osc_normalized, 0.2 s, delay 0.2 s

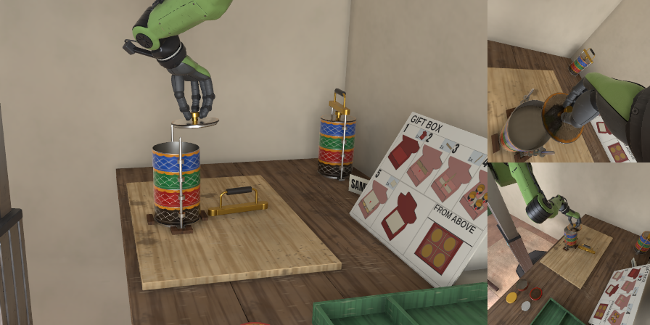R 290 -385 1075, -2 -11 -99, 83 -55 4, 12, tips 16 32 124, 22 57 125, 3 61 126, -12 54 122. Base. Camera -946 -544 1322, 96 3 -28, 4 -100 2

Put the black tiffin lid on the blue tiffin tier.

[0.000, 0.064, -0.135, 0.055, -0.021, 0.088, 1.00, 0.000, 0.000, 0.000, 0.000, 0.000, 0.000, 0.000, 0.000, 0.000, 0.000, 0.000, 0.000, 0.000, 0.000, 0.000]
